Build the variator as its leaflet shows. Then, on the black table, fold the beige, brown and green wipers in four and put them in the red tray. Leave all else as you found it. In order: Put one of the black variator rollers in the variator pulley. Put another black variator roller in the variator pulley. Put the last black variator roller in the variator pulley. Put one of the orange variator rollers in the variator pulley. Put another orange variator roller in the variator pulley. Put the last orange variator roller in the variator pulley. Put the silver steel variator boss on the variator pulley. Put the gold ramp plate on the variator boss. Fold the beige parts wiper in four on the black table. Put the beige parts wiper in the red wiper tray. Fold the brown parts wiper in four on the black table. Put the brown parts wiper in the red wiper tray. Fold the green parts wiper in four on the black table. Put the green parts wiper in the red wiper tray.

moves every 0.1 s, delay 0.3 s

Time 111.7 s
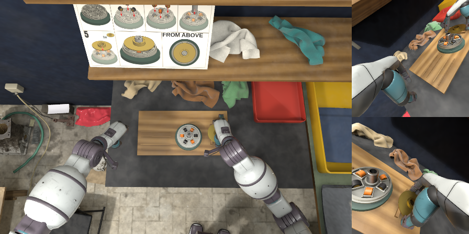C575 R555792310500600500500500600088t522509653i530618657m506616654e630791214 L445775301500600500457500410018t522469653i523415655m509445592e398672182

R500497500
R500492500
R500486500
R499479499e500493512
R497473499e506486520
R495467499e513478531
R493466499e517472536
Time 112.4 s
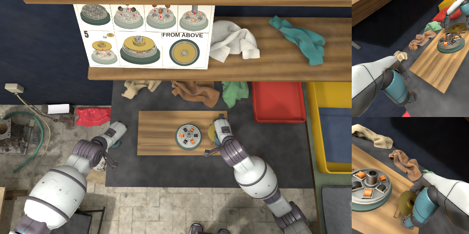C575 R555789309500600500500500600088t522509653i530617657m506616654e630790216 L445775301500600500457500410018t522469653i523415655m509445592e398672182

R490474499e515473533
R486483498e510476527
R476491497e503477526
R466493496e491480523
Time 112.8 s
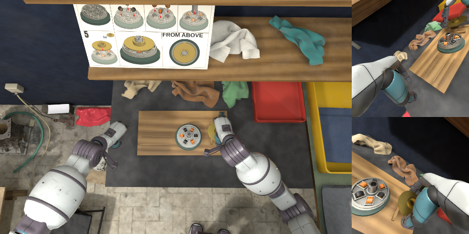C575 R553778309500600501500499600088t522509653i530617657m506616654e634783225 L445775301500600500457500410018t522469653i523415655m509445592e398672182

R458495495e475487517
R454495494e471487517
R455497494e479479522
R461496496e487471526
